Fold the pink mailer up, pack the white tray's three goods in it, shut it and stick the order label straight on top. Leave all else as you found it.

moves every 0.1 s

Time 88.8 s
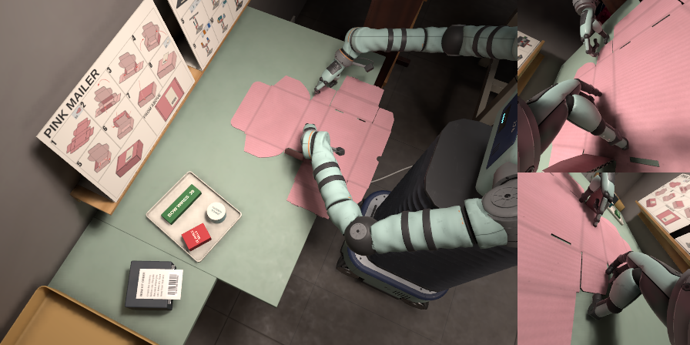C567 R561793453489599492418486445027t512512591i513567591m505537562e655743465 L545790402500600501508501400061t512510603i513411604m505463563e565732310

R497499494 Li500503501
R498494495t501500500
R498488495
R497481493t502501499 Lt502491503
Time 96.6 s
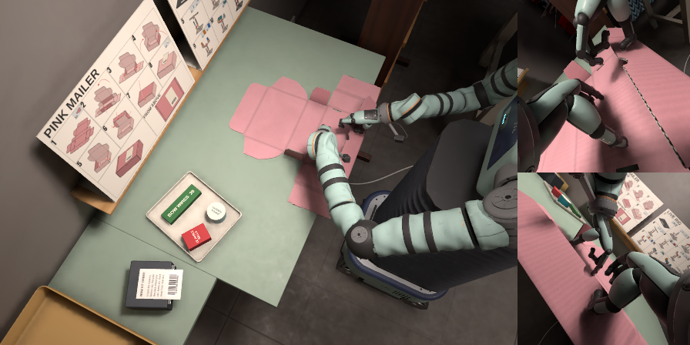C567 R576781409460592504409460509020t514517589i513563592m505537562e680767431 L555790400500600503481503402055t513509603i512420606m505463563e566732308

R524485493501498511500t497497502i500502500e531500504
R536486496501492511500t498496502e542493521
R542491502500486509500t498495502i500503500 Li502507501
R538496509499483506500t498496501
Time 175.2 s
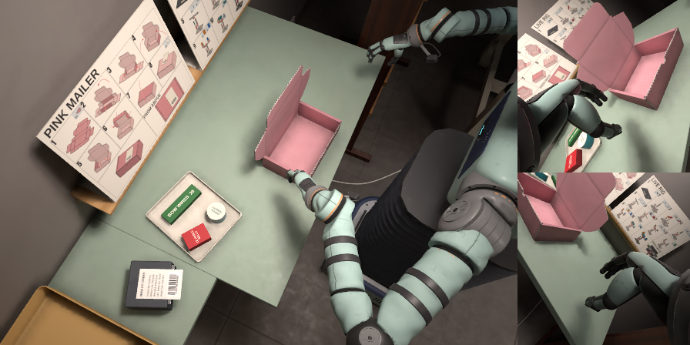C567 R598755455483599503403483514050t513508604i518570606m503570605e701725465 L529755349492599515552517416049t513491604i518430605m503430605e550699252

B520528472
B510515485
hold
hold
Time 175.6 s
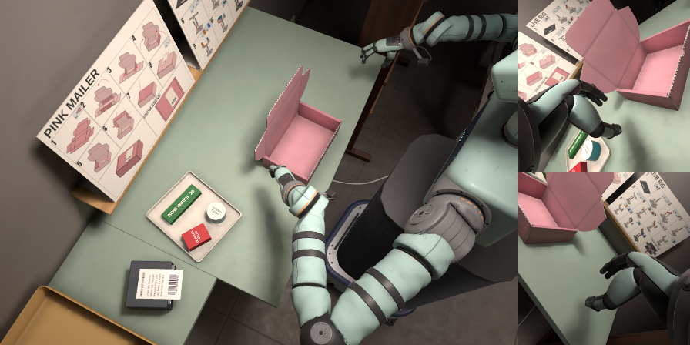C567 R595756454483599503403483519050t513508604i518570606m503570605e700725458 L521755353492599515547517413049t513491604i518430605m503430605e536699253

hold
hold
hold
hold
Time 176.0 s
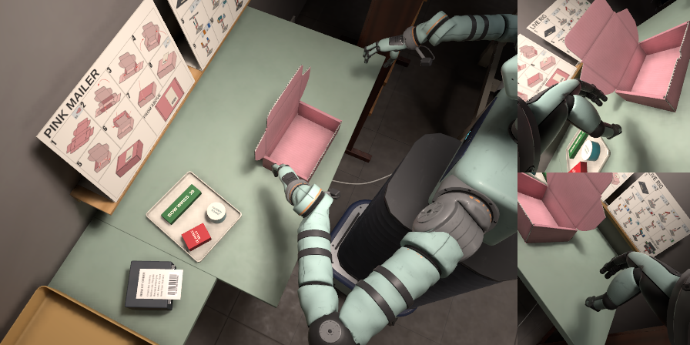C567 R596756454483598503403483519050t513508604i518570606m503570605e699725458 L522755353492599515547517414049t513491604i518430605m503430605e537699253

R501498499
hold
hold
L498499500
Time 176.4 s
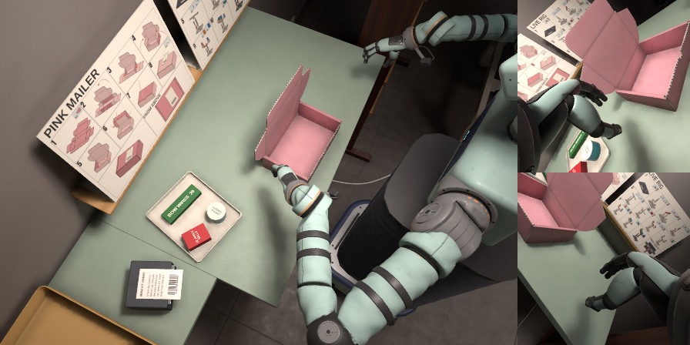C567 R596755454483598503403483519050t513508604i518570606m503570605e699725458 L522755352492599515547517413049t513491604i518430605m503430605e537699253

L478502499500497500500t500501500i500499500m500499500
L458506497500494500500t500502500
L450507496500494500500
L449506497499494500500i500499500m500499500
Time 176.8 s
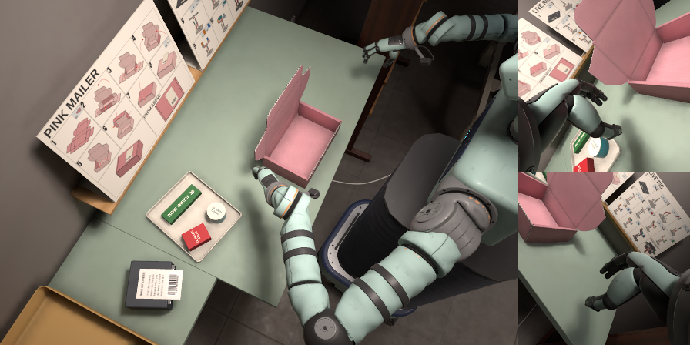C567 R596756454483598503403483519050t513508604i518570606m503570605e699725458 L506758352492599514553517417051t513493604i518429605m503429605e535700256

L450505497499493500500
L450505497500493500500i500499500m500499500
L450506497500493501500
L450506497499493501500t500501500i500499500m500499500
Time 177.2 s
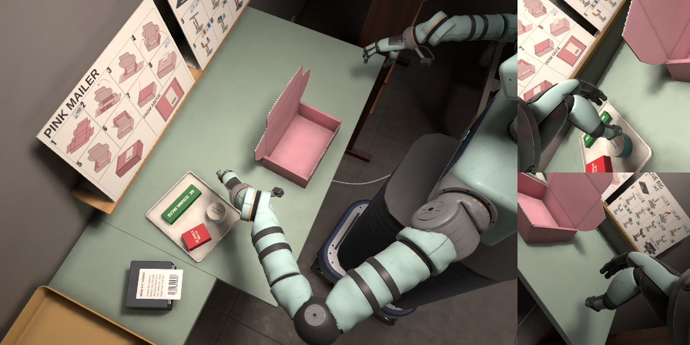C567 R596756454483598503403483519050t513508604i518570606m503570605e699725458 L484761351491599513561515422052t513493604i518428605m503428605e531703262

L449506497499493500500
L449506497500493501500i500499500
L451506498500493501500
L454507498499493501500t500501500m500499500
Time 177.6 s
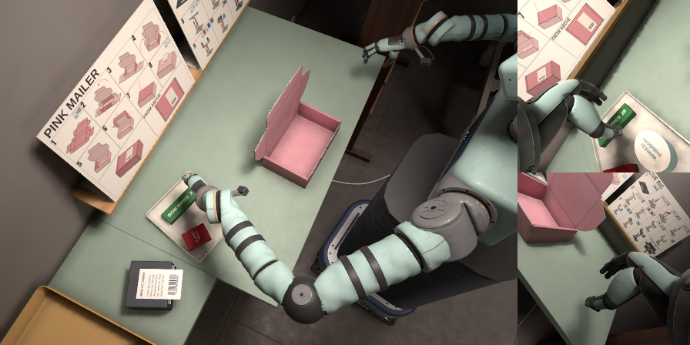C567 R596756454483598503403483519050t513508604i518570606m503570605e699725458 L461764350491599511568514428054t513494604i518428605m503428605e526708273

L464511498499494501500
L476516498499494501500
L488520498500495501500
L497522499500496501500
